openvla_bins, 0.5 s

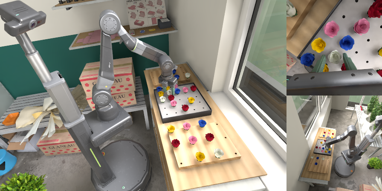R 173 -26 1083, 20 71 68, 78 30 -54, 52. Base. Camera 751, -12 -78 -62

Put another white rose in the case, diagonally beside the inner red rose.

122 60 154 128 128 128 120 128 128 128
